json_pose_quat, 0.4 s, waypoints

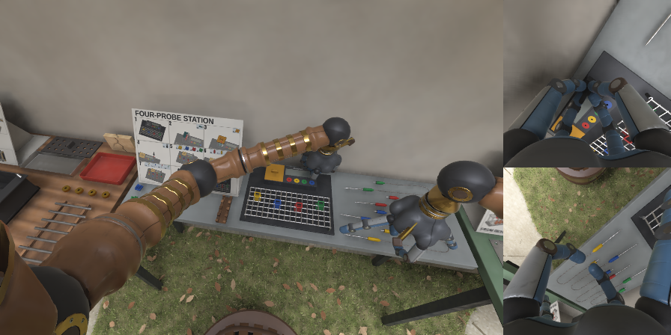R 437 -350 128, 0 0 -100, 100 1 0, 15, tips 0 -18 163, 146 0 158, 0 18 163, -146 0 158. L 727 -141 60, 30 0 -96, -20 -98 -7, 12, tips 0 16 178, 16 0 179, 0 -16 178, -16 0 178. Base. Camera 113 9 765, 63 11 -77, 17 -99 0
{"right": {"position": [0.437, -0.350, 0.128], "rotation": [0.001, -0.703, -0.711, 0.000], "gripper": 0.015, "thumb": [0.000, -0.018, 0.163], "index": [0.146, 0.000, 0.158], "middle": [0.000, 0.018, 0.163], "ring": [-0.146, 0.000, 0.158]}, "left": {"position": [0.727, -0.141, 0.060], "rotation": [0.017, -0.983, 0.105, -0.149], "gripper": 0.012, "thumb": [0.000, 0.016, 0.178], "index": [0.016, 0.000, 0.179], "middle": [0.000, -0.016, 0.178], "ring": [-0.016, 0.000, 0.178]}, "base": [0.000, 0.000, 0.000]}

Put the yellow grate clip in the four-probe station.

{"right": {"gripper": 0.016}, "left": {"position": [0.727, -0.141, 0.061], "rotation": [0.059, -0.916, 0.372, -0.139], "gripper": 0.000, "thumb": [0.000, 0.009, 0.175], "index": [0.006, 0.000, 0.173], "middle": [0.000, -0.005, 0.172], "ring": [-0.006, 0.000, 0.173]}}
